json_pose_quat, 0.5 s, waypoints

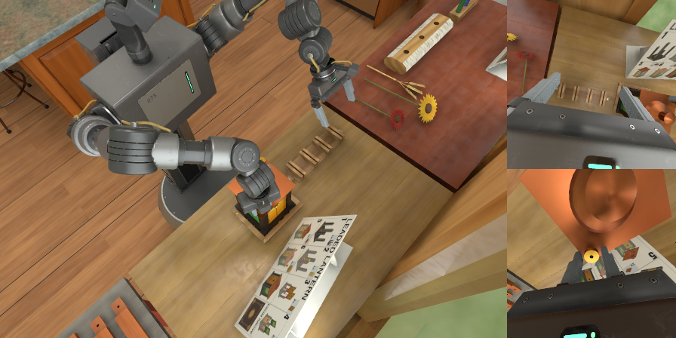R 574 -78 199, 0 0 -100, 42 91 0, 34. L 589 261 345, 47 0 -88, -6 -100 -3, 110. Base. Camera 854 -311 1142, -36 30 -88, 75 66 -8
{"right": {"position": [0.574, -0.078, 0.199], "rotation": [0.001, 0.213, 0.977, 0.002], "gripper": 0.034}, "left": {"position": [0.589, 0.261, 0.345], "rotation": [0.008, -0.969, 0.035, -0.243], "gripper": 0.110}, "base": [0.000, 0.000, 0.000]}

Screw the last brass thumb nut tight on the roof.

{"right": {"rotation": [0.001, 0.214, 0.977, 0.002], "gripper": 0.000}, "base": [0.000, 0.000, -0.001]}
